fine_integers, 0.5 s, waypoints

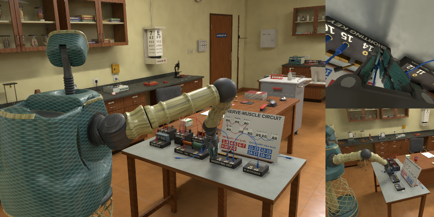R 801 -443 60, 32 -3 -95, 5 100 -1, 10. Base. Camera -906 -936 817, 87 43 -24, 44 -90 -4
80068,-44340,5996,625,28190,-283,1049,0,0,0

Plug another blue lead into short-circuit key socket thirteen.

79933,-44300,5700,560,28421,-204,0,6,1,6
